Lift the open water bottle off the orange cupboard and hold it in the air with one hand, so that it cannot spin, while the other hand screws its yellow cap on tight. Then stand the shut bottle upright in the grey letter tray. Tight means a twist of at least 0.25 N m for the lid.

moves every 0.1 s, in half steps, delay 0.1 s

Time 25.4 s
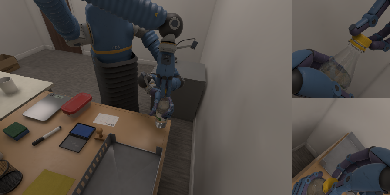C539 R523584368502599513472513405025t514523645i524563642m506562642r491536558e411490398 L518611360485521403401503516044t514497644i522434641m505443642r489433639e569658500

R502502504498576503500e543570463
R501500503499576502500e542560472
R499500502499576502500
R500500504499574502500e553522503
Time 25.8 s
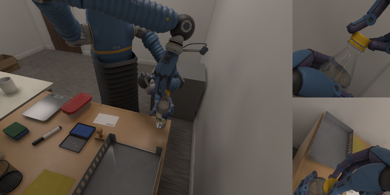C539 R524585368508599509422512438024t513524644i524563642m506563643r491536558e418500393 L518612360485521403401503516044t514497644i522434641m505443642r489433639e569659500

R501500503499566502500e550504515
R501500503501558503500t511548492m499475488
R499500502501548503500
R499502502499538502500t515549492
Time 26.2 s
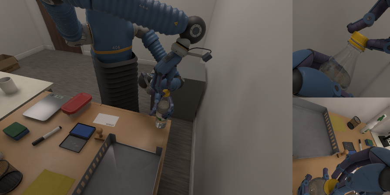C539 R524585368509599505405510472023t509524644i525561642m505562643r491536558e425500395 L519611360484521403401502516044t514497644i522434641m505443642r489433639e569658500

R497500501500530500500
R496500502500522500500t516548491
R497500501500514500500
R499500502t517548491i495477490 Li499510498
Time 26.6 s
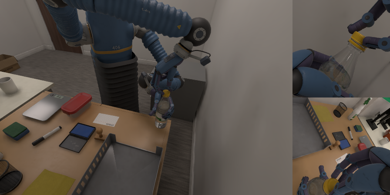C539 R524585367510600502401510490022t509525644i525562642m505562643r491536558e427501395 L518612360484521404401502517046t514498644i523432642m505442643r489433639e569658500

hold
hold
R496500502500508500500t516548491m500476487e513506501
R496500502500512500500
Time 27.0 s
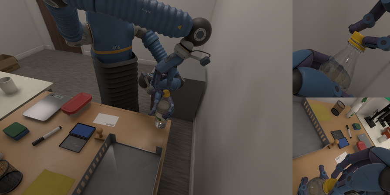C539 R524585367510599503401510491022t511525644i525562642m505562643r491536558e427501395 L518612360484521404401502517049t514500644i522431642m505442643r489432639e569658500

R499500502500510500500t517548491
hold
hold
hold
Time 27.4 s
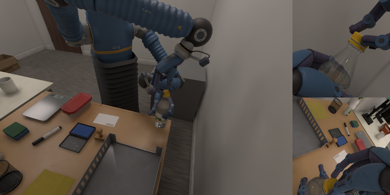C539 R524585367510600502401510496022t512525644i526562642m504562643r491536558e427501396 L518612360484521404402502517050t514501644i522431642m505441643r489432639e569658500

R496500502t508524499i496487496m501488495
Rt499500500i500499500m500499500
Rt500499500i500501500m500501500
hold
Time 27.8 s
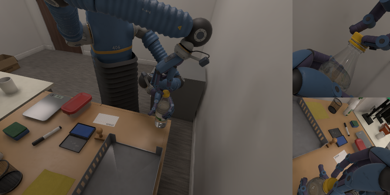C539 R524585367510600502401510496024t511523644i526563643m504562643r491536558e427501396 L518612360484521404401503517051t514502644i523431642m505441643r489432639e569658500

Rt502500500i500501499m500502500
Rt502500500
Rt502495500i499504500m500505500r500500501
Rt504489500i499508500m501508500r500498505
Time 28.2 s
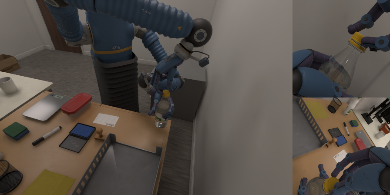C539 R524585367510600502401510497029t511522644i526566642m504565643r491536558e427501396 L518611360485522404401503516051t514502644i523431642m505441643r489432639e569658500

Rt505484500i498511500m502510500r500496508
Rt503485499i498510500m502510500r500496508
Rt500493499i499504500m501506499r500498506
Ri499500500m501502500r500499504
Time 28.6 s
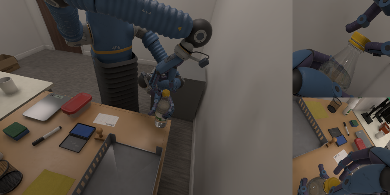C539 R524585367510600502401510497057t516505644i524577642m506577642r491532567e427501396 L519611360485522404401503516051t515502644i523431642m505441643r489432639e569658500

R499484502500498500500t499501500r500500503
R497462501500494500500
R487436499500484500500m500499500
R467416496500472500500
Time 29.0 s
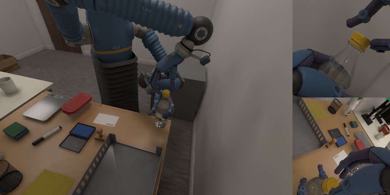C539 R524581367509600503401510493055t515507644i524576642m506577643r491531570e426499397 L519611360485522404401503516051t515502644i523431642m505441643r489432639e569658500

R444418491498466499500e442460506 L494488498
R423438484498462499500e423466498 L491476492
R411458479500460500500e411476491 L485462483501502498500e498482470
R410468478502460501500e406486488 L478452472501504498500e494476458
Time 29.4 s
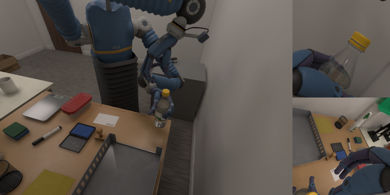C539 R512566365509600504406510468055t515507644i524576642m506576643r491532570e408490397 L517609359485522404401503516051t515502644i523431642m505441643r489432639e568657496

R409468480500462500500e401488491 L470448457500506500500e487472446
R408470481500462500500e398494492 L462456445500508500500e478474441
R408468481500462500500e397498494 L455468436498510499500e473476442
R409466482499460502500e398502497 L451480431498510499500e469480445
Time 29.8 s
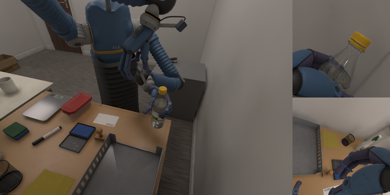C539 R492560360507599507419510442055t515507644i524576642m506576643r491532570e385487396 L511600348480521404402503521051t515502644i523431642m505441643r489432639e564651484

R411468484500460500500e396508500 L451492431501510498500e467482448
R412468482500462500500e395514502 L453496429501510498500t500486502i499511498e465482451
R418468483500464500500e404516503 L453494429498510499500e464480453
R429472488499470502500 L453494429498510499500e464478453
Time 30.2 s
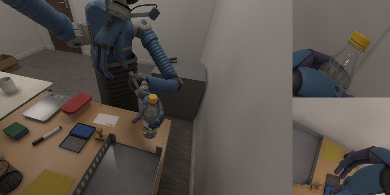C539 R473554355505599509439510422055t515507644i524576642m506576643r491532570e362489397 L500599333473521406404504528051t515502644i523431642m505441643r489432639e556647473

R448480493499476502500 L454496430500510500500e464478453
R465484495500484500500 L456498432500510500500e462478455
R481488497500490500500 L460514436498510499500e462486464
L465534447498508499500e463496476
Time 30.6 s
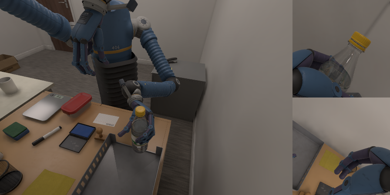C539 R462551353503600509453510412055t515507644i524576642m506576643r491532570e351491399 L488600315465520408407505536051t514502644i523431642m505441643r489432639e548642464

R500496504 L476552463e470510491
L486556481500502500500e477518502
L494548494e486520508
L497530501e491512506
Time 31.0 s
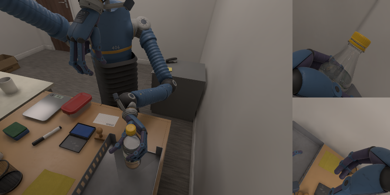C539 R462551353503600509453510412055t515507644i524576642m506576643r491532570e351491399 L484612310463519409408505538051t514502644i523431642m505441643r489432639e544646464

L499518502
L501506503
hold
R501496503
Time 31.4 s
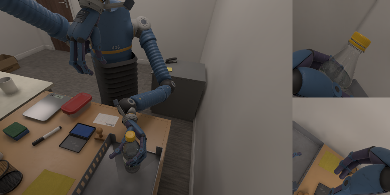C539 R462551353503600509453510412055t515507644i524576642m506576643r491532570e351491399 L484615309463519409408505538051t514502644i523431642m505441643r489432639e543647465

hold
hold
hold
R502494504 L502492504
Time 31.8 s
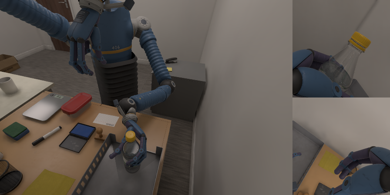C539 R462551353503600509453510412055t515507644i524576642m506576643r491532570e351491399 L484615310463519409408505538051t514502644i523431642m505441643r489432639e543647465

hold
L501492503
R501496506
hold
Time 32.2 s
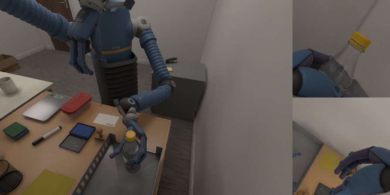C539 R462550353503600509453510412055t515507644i524576642m506576643r491532570e351491399 L484615310463519409408505538051t514502644i523431642m505441643r489432639e543647465

hold
L502504504
L502514504
L503518502
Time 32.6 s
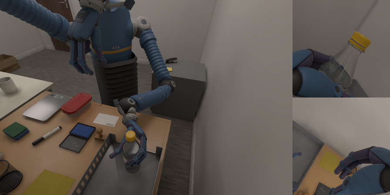C539 R462550353503600509453510412055t515507644i524576642m506576643r491532570e351491399 L484617310463519409408505538051t514502644i523431642m505441643r489432639e543648465

L502516501e498506503
L501514503e499504502
L502510504e499502502
hold
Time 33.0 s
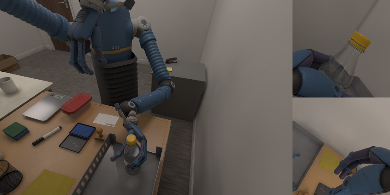C539 R462550353503600509453510412055t515507644i524576642m506576643r491532570e351491399 L484621310463519409408505538051t514502644i523431642m505441643r489432639e543649466

hold
hold
hold
L502498501500500500500t499489502i499508499m501504499r501503499
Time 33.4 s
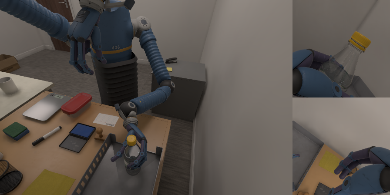C539 R462550353503600509453510412055t515507644i524576642m506576643r491532570e351491399 L485621310463519409408505538051t514502644i523431642m505441643r489432639e543649467

Lt500496501i500503500m500501500r500501500
Lt500500501i500499500m500499500r500499500
Lt500502502
Lt500502501m500499500r500499500
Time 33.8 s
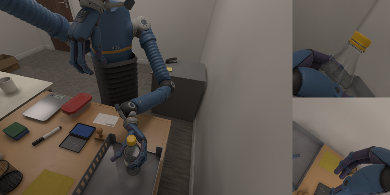C539 R462550353503600509453510412055t515507644i524576642m506576643r491532570e351491399 L485621310463519409408505538054t515503645i523429642m505440643r489431639e543649467

Lt499502499i500499500m500499500r500498500
Lt500504497i500495500m500496499r500496500
Lt500511497i500488500m500490499r500490499
Lt501516496i500483500m500484499r500486499
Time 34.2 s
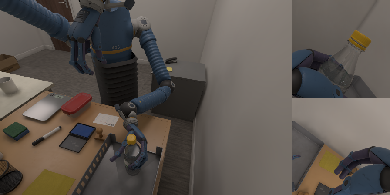C539 R462550353503600509453510412055t515507644i524576642m506576643r491532570e351491399 L485621309463519409408505538061t514508643i523426642m505438643r489428639e543649467

L501496503t501522494i500483500m500480500r501485499
Lt501514496i500485500m501479500r501482499
Lt500506498i500488500m501479499r500482499
Li500490500m500481499r500486500
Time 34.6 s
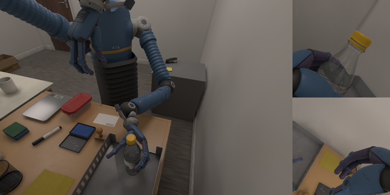C539 R462550353503600509453510412055t515507644i524576642m506576643r491532570e351491399 L485621310463519409408505538107t515528638i523404642m506410642r490405638e543649467

Lt500499501m500488500r500493500
hold
hold
L501494506
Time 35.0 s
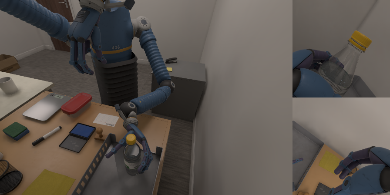C539 R462550353503600509453510412055t515507644i524576642m506576643r491532570e351491399 L485621310463519409408505538114t515527639i523398642m506398642r490398638e543649467

L506492513
L514488526
L521484542t500499500e528508523
L528478553t500498501e537508531
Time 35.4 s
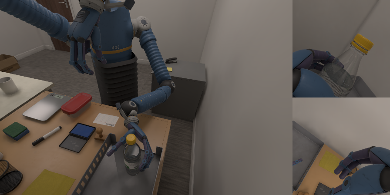C539 R462550353503600509453510412055t515507644i524576642m506576643r491532570e351491399 L487620313463519409408505538114t515527639i523398642m506398642r490398638e546650470

L531474563e543508537
L535468568t500498501e545506541
L534464569t500497501e546504539
L532456565e543498532
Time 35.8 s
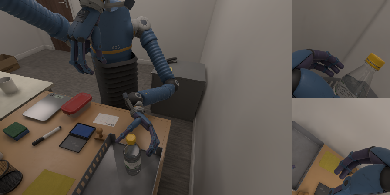C539 R462550353503600509453510412055t515507644i524576642m506576643r491532570e351491399 L493615326463519409408505538112t515525640i523398642m506398642r490398638e556652478

L526448559t500497501e540492526
L522440554e536488518
L520446546t499497501e529488514
L516456539e524490511
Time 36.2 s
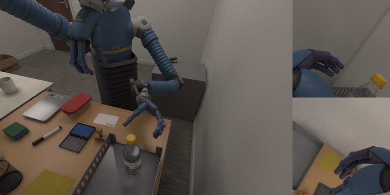C539 R462550353503600509453510412055t515507644i524576642m506576643r491532570e351491399 L498604338463519409408505538109t516522641i523398642m506398642r490398638e564650483

L513464527t500498500e517490506
L507474519e511494505
L505486510
L501492506
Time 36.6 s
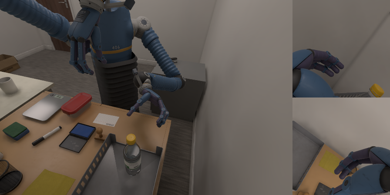C539 R462550353503600509453510412055t515507644i524576642m506576643r491532570e351491399 L501599343463519409408505538106t515519641i523398642m506398642r490398638e567648484

hold
hold
hold
hold
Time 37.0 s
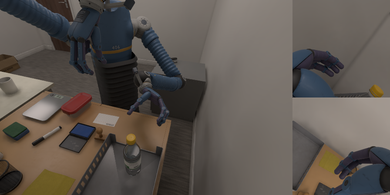C539 R462550353503600509453510412055t515507644i524576642m506576643r491532570e351491399 L501598343463519409408505538107t515519641i523398642m506398642r490398638e567648484

hold
hold
hold
hold
